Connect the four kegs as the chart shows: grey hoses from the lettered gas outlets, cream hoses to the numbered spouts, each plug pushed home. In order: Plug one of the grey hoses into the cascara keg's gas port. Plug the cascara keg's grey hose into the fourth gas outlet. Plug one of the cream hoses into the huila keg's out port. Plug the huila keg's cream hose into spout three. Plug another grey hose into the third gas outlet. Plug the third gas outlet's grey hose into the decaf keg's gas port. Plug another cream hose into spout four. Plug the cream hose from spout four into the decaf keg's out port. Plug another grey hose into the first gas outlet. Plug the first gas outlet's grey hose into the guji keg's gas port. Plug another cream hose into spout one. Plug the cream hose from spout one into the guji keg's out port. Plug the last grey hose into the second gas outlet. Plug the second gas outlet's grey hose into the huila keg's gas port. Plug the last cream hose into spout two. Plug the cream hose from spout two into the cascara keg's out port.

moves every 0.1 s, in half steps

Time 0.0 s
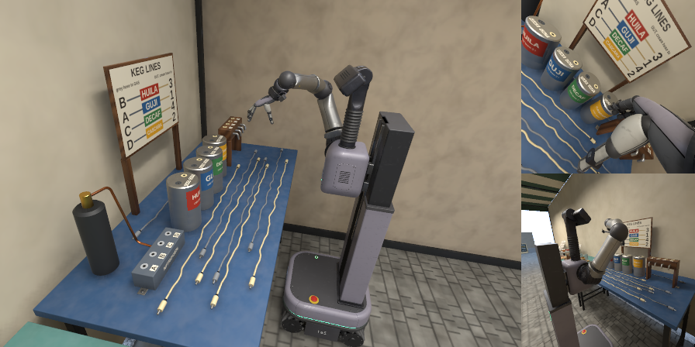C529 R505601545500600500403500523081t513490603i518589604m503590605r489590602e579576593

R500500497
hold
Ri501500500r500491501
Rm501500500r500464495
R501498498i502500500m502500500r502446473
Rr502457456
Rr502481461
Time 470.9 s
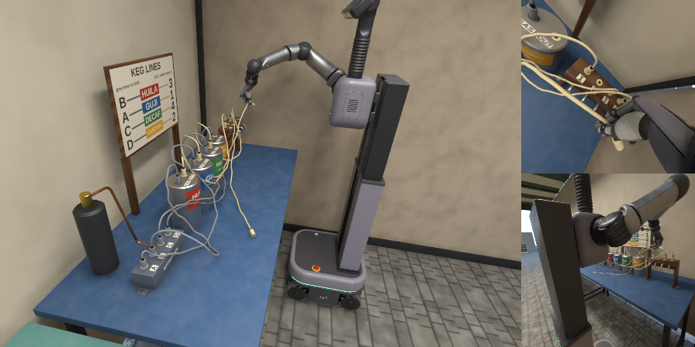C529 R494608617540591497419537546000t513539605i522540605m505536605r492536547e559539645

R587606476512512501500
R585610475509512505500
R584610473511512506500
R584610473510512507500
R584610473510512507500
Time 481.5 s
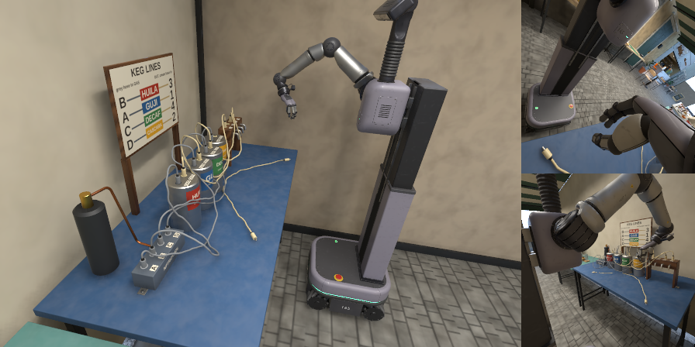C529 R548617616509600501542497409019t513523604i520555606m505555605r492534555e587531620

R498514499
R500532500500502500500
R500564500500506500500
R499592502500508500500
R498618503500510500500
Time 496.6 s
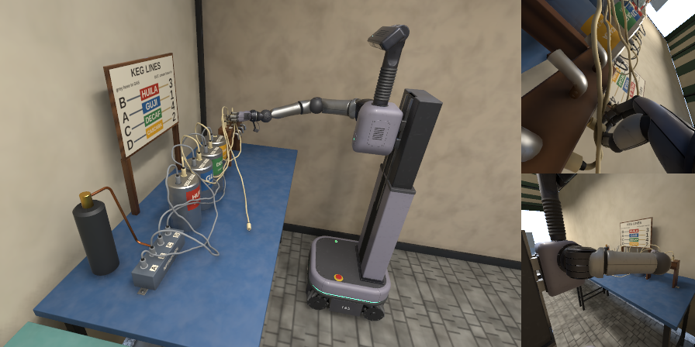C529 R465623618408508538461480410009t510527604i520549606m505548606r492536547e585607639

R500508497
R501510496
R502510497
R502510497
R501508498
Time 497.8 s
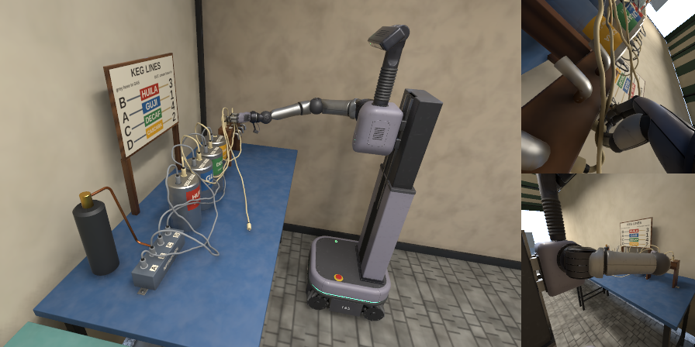C529 R465624618408508538461480410009t509528604i520549606m505549606r492536547e585608638

hold
hold
hold
R500516503t506518494i498490496m500491496
R499520504501500498500t506519493i498489496m500491495
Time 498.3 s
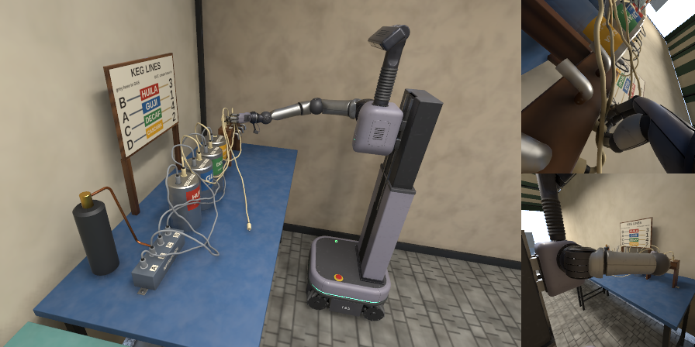C529 R465624618408507538461480410009t508528604i520549606m504549606r492536547e585608638

hold
R499520504
hold
hold
hold
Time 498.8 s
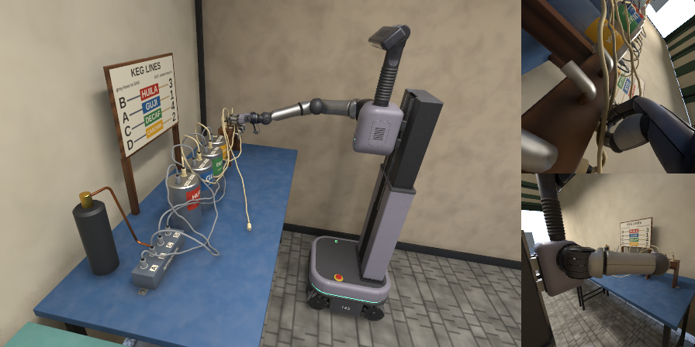C529 R465625618408507538462480410008t508529604i520550606m505550605r492536547e585608638

R499518504
R501522506502500497500
R501530508
R501536508504500495500
R500540510
R498542509
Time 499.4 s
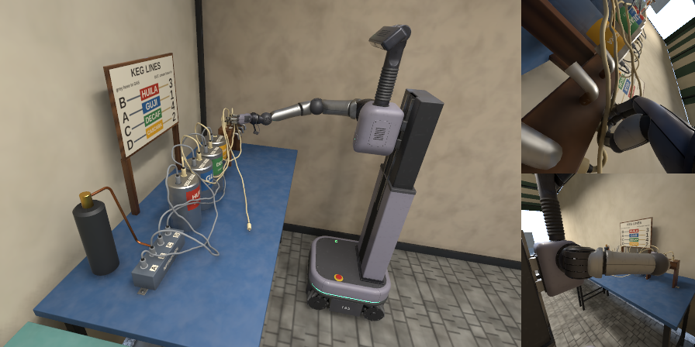C529 R465626618407506538462481409008t507530603i520550606m504551606r492536547e585608638

R498544509
R499544512503502492500
hold
R500542513
hold
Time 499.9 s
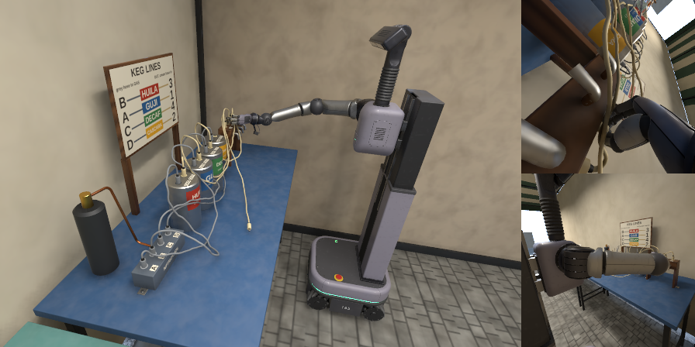C529 R465626618408505538462482409009t506531603i520551606m504552606r492536547e584608638

R499542512
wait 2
R499544514
R498544516
R496544515
R493544515
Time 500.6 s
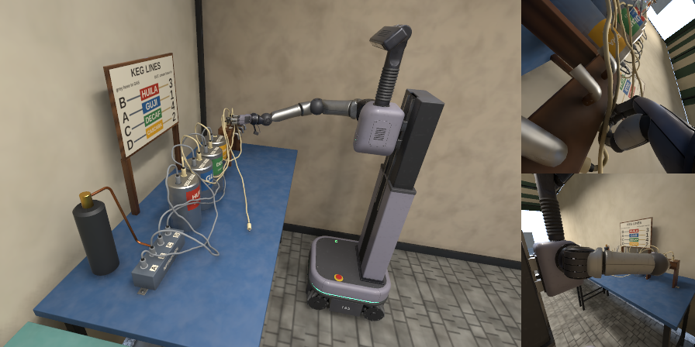C529 R466626619408505538462481409009t506532603i520552607m503553606r492536547e584608638

R491542511
R491542508
R494540505
R499538504
R502538504
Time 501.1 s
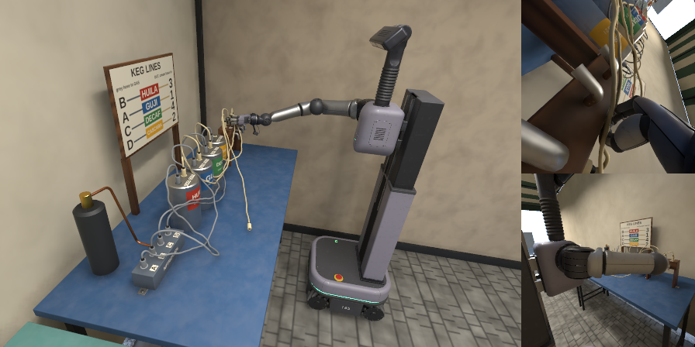C529 R465626618408505538462482410008t505532602i520552606m503554607r492536547e584608637

R506538505
R507540508
R506540512
R505540514
R501542516
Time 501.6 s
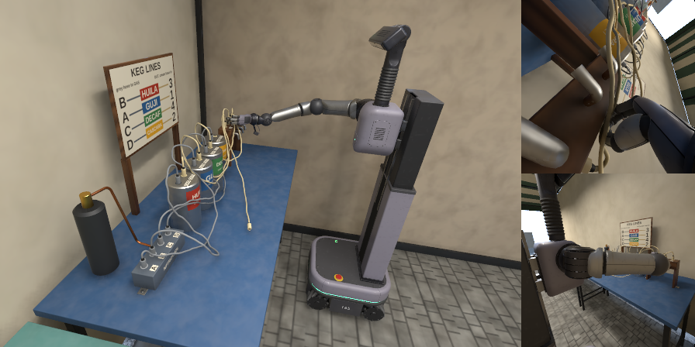C529 R465626619408505538462481410009t505532603i520552607m503554607r492536547e585608638

R499540512
R497540508
hold
hold
hold
R498528506500500493500e503512502
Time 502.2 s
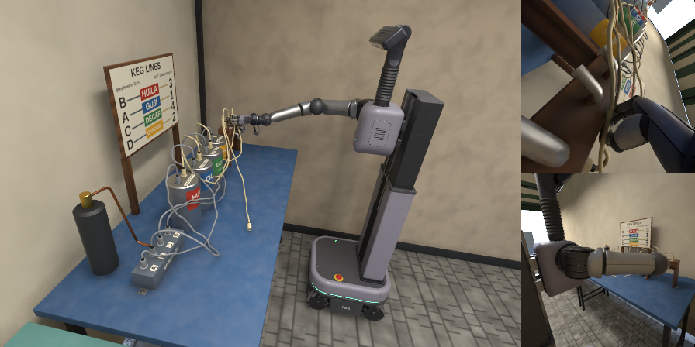C529 R465627619408505538462481410008t505532602i520552607m503554607r492536547e584608638

R498520503499500494500
R497528500500500493500
R497538498
R500540497
R506540499
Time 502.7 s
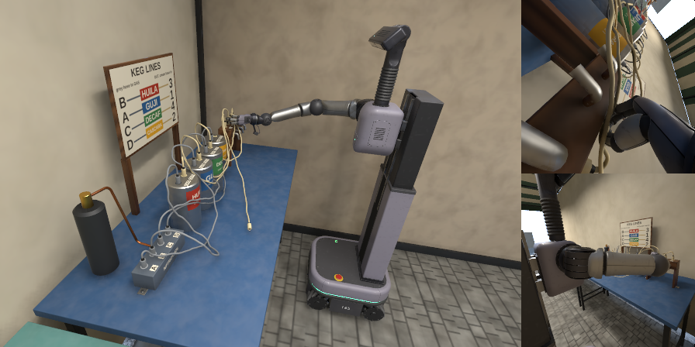C529 R465626618408506538461481410008t505532603i520552607m504554607r492536547e584609638

R508540503
R511540506
R511542509
R509542512
R506542515
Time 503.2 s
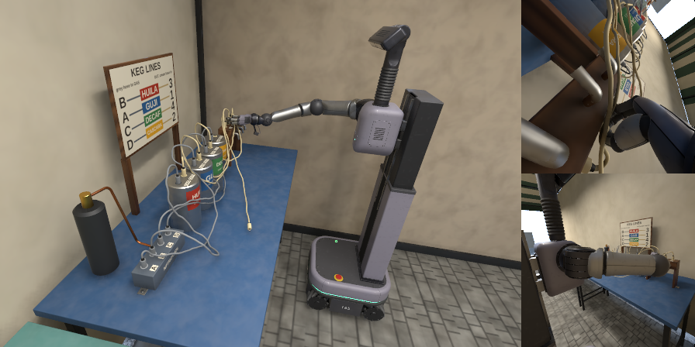C529 R466627619408505538462481410009t505532602i520552607m503554607r492536547e585609638

R502544517
R499544517
R495544516
R492544514
R487542513
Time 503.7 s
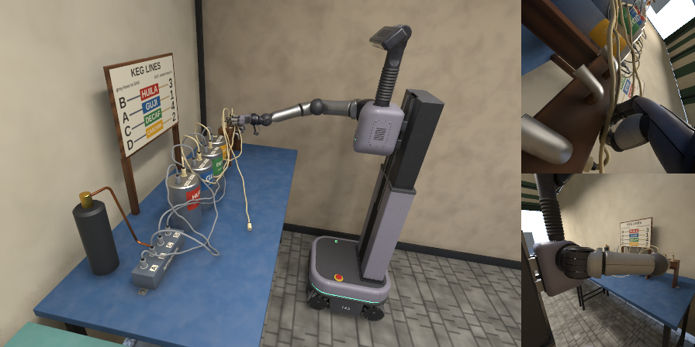C529 R466627619407505538462481409008t506533602i520553607m503555607r492536547e585609638

R487542510
R488540506
R490536503
R497530498
R498530496
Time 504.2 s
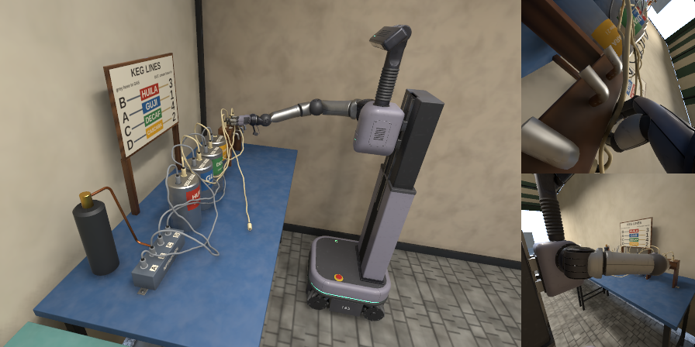C529 R464628619408506538461481410008t505533602i520552607m503554607r492536547e584609637

R501530496
R504532501
R505532506
R505532506
hold
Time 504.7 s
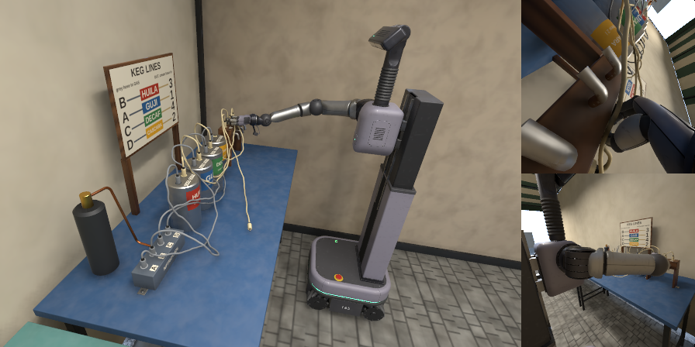C529 R465628619408506538461481410008t505532602i520552607m504554607r492536547e584609637

hold
hold
R501516498501500496500
R500500493498500496500e506508505
R502494491497500498500
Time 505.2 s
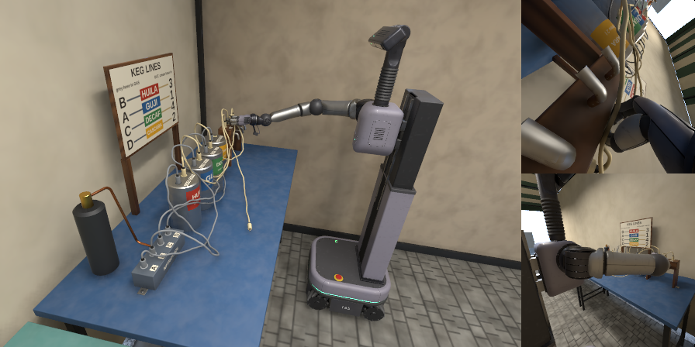C529 R465627619408507538461481410008t506532603i520552607m504553607r492536547e584609638

R502490491t508514495
R502492494t507509497i498491496m501491495r500500502
Rt506498500i499500498m501500498r500498505
Rt505491501i500506499m501506499r500497506
Rt504491501i500507499m500507499r500498506
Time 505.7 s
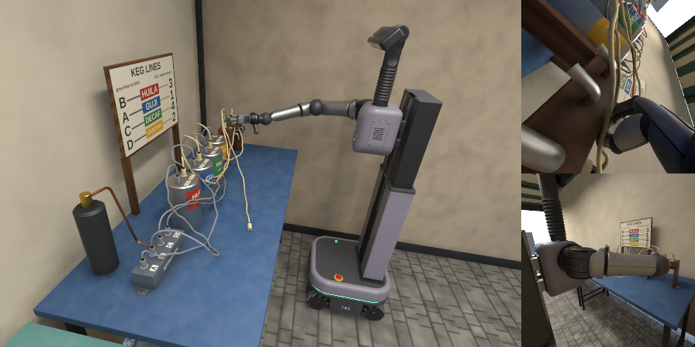C529 R465626618408508538461480410013t509528603i520553605m505553605r492534551e585610638

Rt504491501i500506500m500506500r500500504
Rt505492501i500502500m500502500
Rt506493501
R503502500r500500501
R511502499t506494501
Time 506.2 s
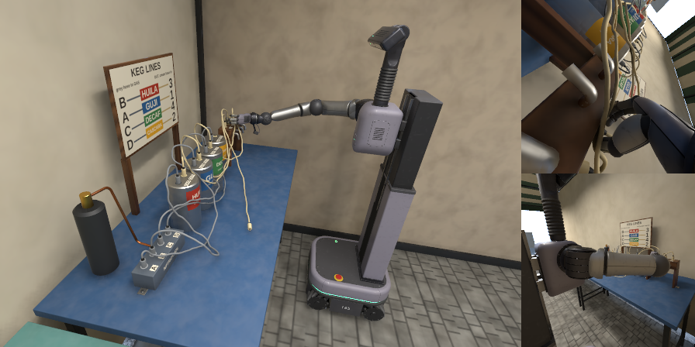C529 R465626618408508538461481410024t511521604i520558605m505558605r492534555e585609638

R522502494
R538492486
R554480479t505497501
R569458472
R578438471
